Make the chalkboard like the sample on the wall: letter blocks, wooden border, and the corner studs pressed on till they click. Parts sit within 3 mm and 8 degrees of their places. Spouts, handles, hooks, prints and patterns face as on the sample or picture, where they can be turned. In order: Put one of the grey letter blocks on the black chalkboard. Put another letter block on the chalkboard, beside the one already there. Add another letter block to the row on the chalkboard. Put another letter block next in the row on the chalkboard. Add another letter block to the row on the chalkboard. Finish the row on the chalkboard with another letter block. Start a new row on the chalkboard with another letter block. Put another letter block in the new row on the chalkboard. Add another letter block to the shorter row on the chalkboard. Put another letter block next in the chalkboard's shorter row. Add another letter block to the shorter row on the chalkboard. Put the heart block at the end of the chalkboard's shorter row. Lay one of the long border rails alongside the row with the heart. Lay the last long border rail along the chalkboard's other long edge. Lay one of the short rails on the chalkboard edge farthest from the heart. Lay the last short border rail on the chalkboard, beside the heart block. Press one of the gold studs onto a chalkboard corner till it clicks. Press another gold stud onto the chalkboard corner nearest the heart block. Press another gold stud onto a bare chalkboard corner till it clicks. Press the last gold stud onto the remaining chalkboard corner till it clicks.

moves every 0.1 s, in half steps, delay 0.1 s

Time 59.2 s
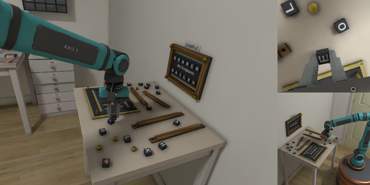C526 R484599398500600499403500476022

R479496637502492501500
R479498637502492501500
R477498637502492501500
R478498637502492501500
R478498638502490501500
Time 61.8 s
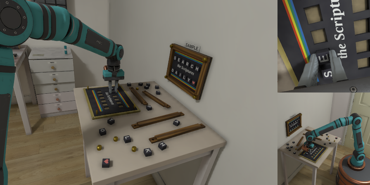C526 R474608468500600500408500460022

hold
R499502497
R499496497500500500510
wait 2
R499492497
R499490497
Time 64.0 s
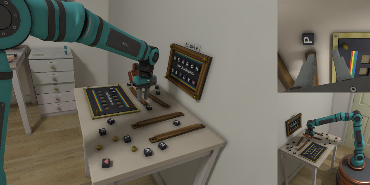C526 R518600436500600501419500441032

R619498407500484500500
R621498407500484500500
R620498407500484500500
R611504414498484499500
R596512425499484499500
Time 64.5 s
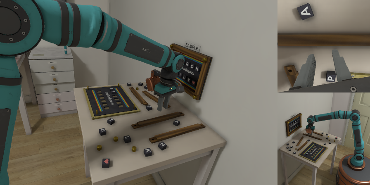C526 R541600418499600501426500432032

R570522445500486497500
R545530463500488497500
R522524479
R507514490
R502504496500498500500
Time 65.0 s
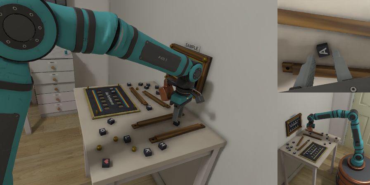C526 R555604408500600500433500426032

hold
hold
hold
R499510499
R497522500
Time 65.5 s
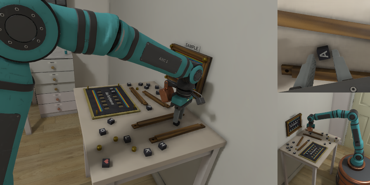C526 R556605407500600500434500425032

R497526500
R500520500
hold
R499502499
hold
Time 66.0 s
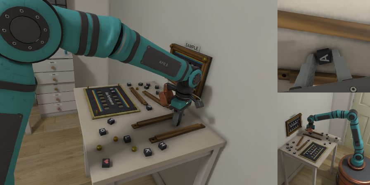C526 R556609408500600500434500425032

R497496497500500500468
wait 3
R499498499
hold
hold
R497472500
R493450504
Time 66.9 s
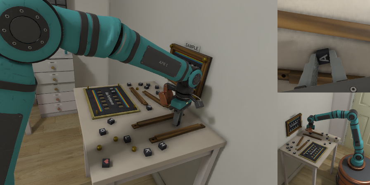C526 R556609407500600500434500425022

R469434519500506500500
R440436538500512500500
R406454560500516500500
R384470575500518500500
R372484583500518500500
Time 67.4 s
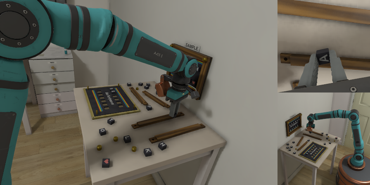C526 R549600412500600500430500428022

R369492585500518500500
R367494584500518500500
R366496585501518501500
R367496587502518501500
R366498587502518501500
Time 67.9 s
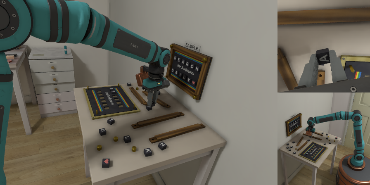C526 R524598429501600499422500438022

R366498587502518501500
R366498586502518501500
R366496585502518501500
R369498584502518501500
R378502580502520501500
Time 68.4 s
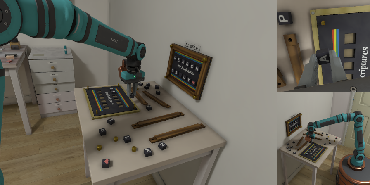C526 R498598446500600500415500448022

R392508569502518501500
R421520552502516501500
R448528532500514500500
R472526515
hold
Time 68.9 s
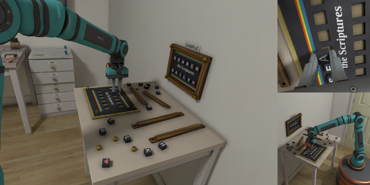C526 R479601459500600500409500458022

hold
hold
hold
R499510497
R499522497502500501500
R501534498
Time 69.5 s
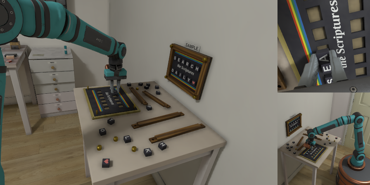C526 R478603460500600500408500460022

R500536500
R500526500
hold
hold
hold
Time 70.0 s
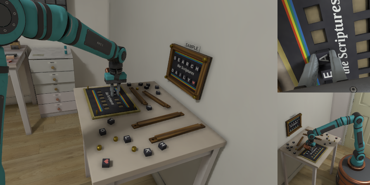C526 R478608460500600500408500460022

R499502497
R499498497500500500510
R499496497
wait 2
R498490499
R500474500
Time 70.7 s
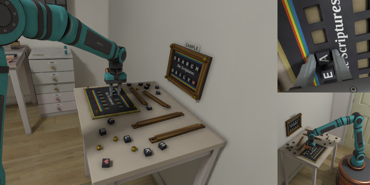C526 R478608460500600500408500460032

R502456505
R510450526500502500500
R521458553500504500500
R533474584500506500500
R542484605500506500500
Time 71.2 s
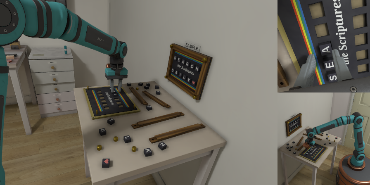C526 R479602463500600500408500461032

R545488614500506500500
R547492618500506500500
R547494620501506498500
R548498620501506498500
R544504609501506498500
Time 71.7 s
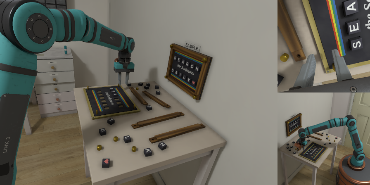C526 R488600485500600500407499464032

R539512596
R528522570502506501500
R518530545
R507524522
hold
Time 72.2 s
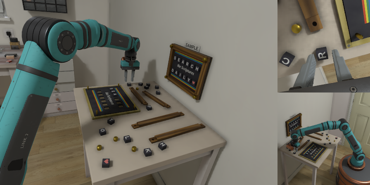C526 R495603502500600500405500468032

R499502502
hold
hold
R498510499500502500500
R498522499
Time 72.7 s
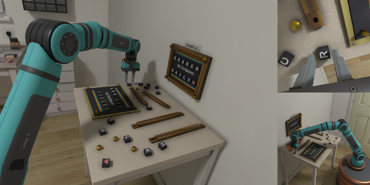C526 R496605504500600500405500468032

R498526499500504500500
R498520499
R499508497501502498500
hold
hold
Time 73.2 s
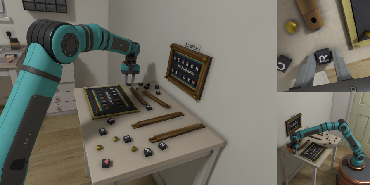C526 R496609504500600500405500470032

R499496497500500500468
hold
hold
hold
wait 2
R499472497
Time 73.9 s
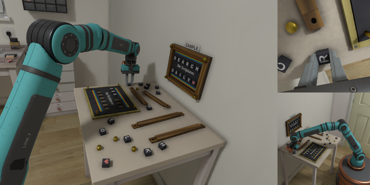C526 R496609504500600500405500470022

R497450491
R490434465500498500500
R480436431500496500500
R472452395500494500500
R464468371500492500500
